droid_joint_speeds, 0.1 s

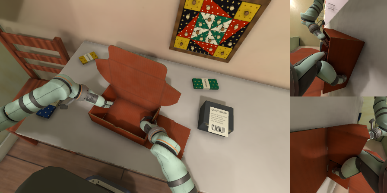R joints 20 37 -32 118 44 -57 -43, 478 -119 29, 78 -8 -61, 3 99 -10, 0, tips 13 31 104, 18 41 105, 3 40 104. L joints 26 33 -26 112 72 -73 -41, 475 104 30, 55 -4 -84, 4 100 -2, 26, tips 12 -22 104, 17 -62 105, 3 -59 104. Torso joints 255. Base. Camera 189 -165 659, 52 16 -84, 39 -92 6

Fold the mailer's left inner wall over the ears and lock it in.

[0.00, 0.00, 0.00, 0.00, 0.00, 0.00, 0.00, 1.00, 0.000, 0.000, 0.000, 0.000, 0.000, 0.000, 0.000, 0.000, 0.000, -0.01, 0.03, 0.02, 0.01, 0.03, 0.00, -0.01, 0.91, -0.001, -0.021, 0.000, 0.000, 0.013, -0.001, 0.000, 0.020, -0.001, 0.000, 0.000, 0.000, 0.00]
